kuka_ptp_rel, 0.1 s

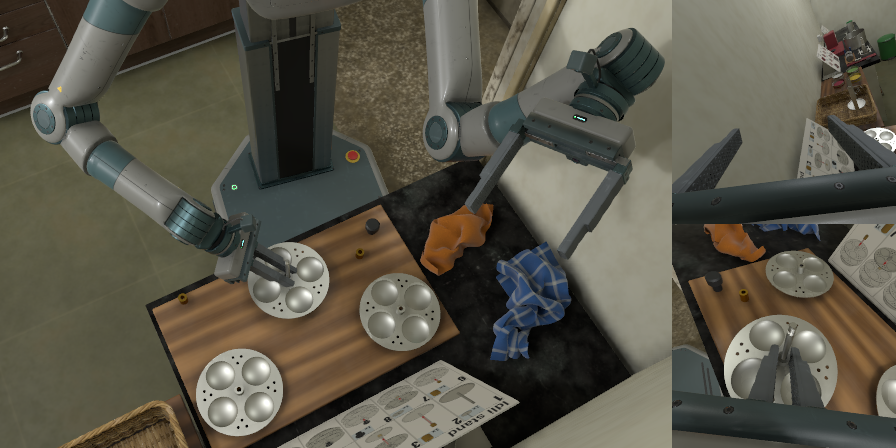R joints 3 41 -28 112 -121 55 -34, 488 -176 66, 32 60 -73, 89 -46 0, 17. L joints 56 -13 19 111 42 -113 127, 707 77 600, 56 -77 -29, -81 -44 -40, 128. Torso joints 885. Camera 973 -290 1355, -40 17 -90, 31 95 4

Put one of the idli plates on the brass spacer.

R: GRIP(0.0)
